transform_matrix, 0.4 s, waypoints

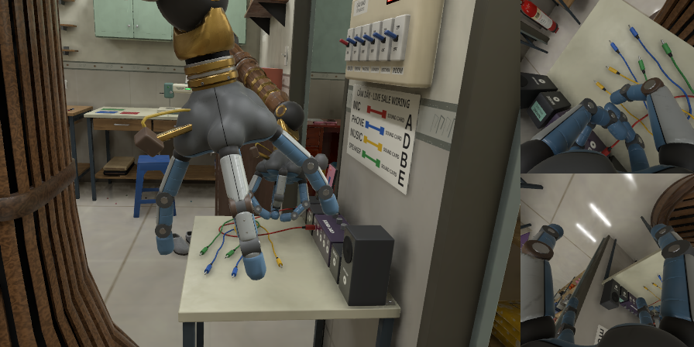R 398 -459 1048, 25 0 -97, 1 100 0, 195, tips 0 -110 179, 109 0 179, 0 109 179, -109 0 179. L 504 -15 874, -16 -49 -86, -99 13 11, 22, tips 0 21 164, -27 0 125, 0 -21 163, -6 0 159. Base. Camera 356 -945 1248, 11 96 -26, 99 -10 4
right matrix: -0.967 0.006 0.253 0.398 0.007 1.000 0.002 -0.459 -0.253 0.003 -0.967 1.048; gripper: 0.195; thumb: 0.000 -0.110 0.179; index: 0.109 0.000 0.179; middle: 0.000 0.109 0.179; ring: -0.109 0.000 0.179
left matrix: -0.055 -0.986 -0.160 0.504 -0.864 0.128 -0.486 -0.015 0.500 0.111 -0.859 0.874; gripper: 0.022; thumb: 0.000 0.021 0.164; index: -0.027 0.000 0.125; middle: 0.000 -0.021 0.163; ring: -0.006 0.000 0.159
base: 0.000 0.000 0.000

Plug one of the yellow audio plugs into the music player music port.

right matrix: -0.967 0.006 0.253 0.399 0.007 1.000 0.001 -0.459 -0.253 0.003 -0.967 1.048
left matrix: -0.054 -0.987 -0.154 0.505 -0.866 0.123 -0.484 -0.021 0.497 0.107 -0.861 0.867; gripper: 0.023; thumb: 0.000 0.021 0.162; index: -0.026 0.000 0.118; ring: 0.010 0.000 0.143
